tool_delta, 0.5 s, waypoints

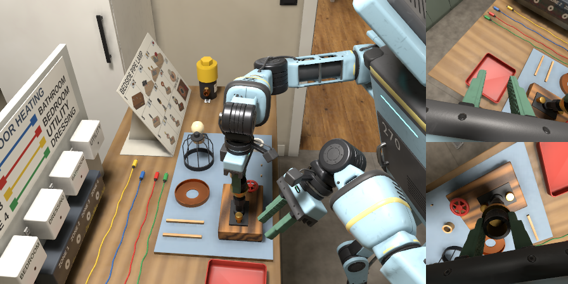R 37 753 736, 0 100 0, -32 0 -95, 36. L 88 687 544, -68 71 -18, -25 1 97, 35. Base. Camera 927, -3 64 77, 100 4 0

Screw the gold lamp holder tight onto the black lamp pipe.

R500500500500500627489 L500499500499500500500 B500500500
